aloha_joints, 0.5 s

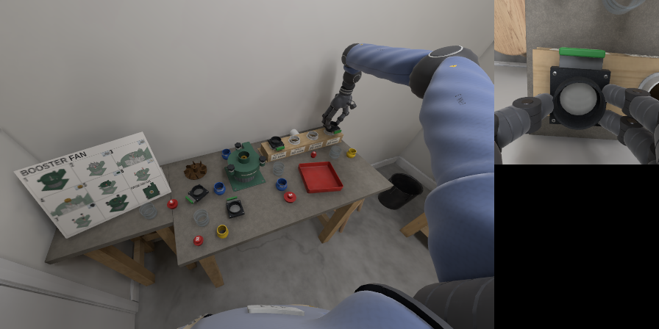R joints 97 39 -119 41 -76 22 -8, 953 -650 926, 1 0 -100, -20 98 0, 48, tips 0 -35 176, 15 36 178, -15 36 178. Torso joints 721. Base. Camera 137 -21 1537, 68 -11 -73, -16 -99 0
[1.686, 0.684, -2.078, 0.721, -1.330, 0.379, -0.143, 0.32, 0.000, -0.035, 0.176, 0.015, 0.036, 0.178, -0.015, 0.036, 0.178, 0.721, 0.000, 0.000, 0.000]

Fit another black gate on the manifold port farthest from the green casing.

[1.672, 0.686, -2.073, 0.724, -1.317, 0.373, -0.138, 0.22, 0.000, -0.015, 0.170, 0.015, 0.020, 0.174, -0.015, 0.020, 0.174, 0.721, 0.000, 0.000, 0.000]
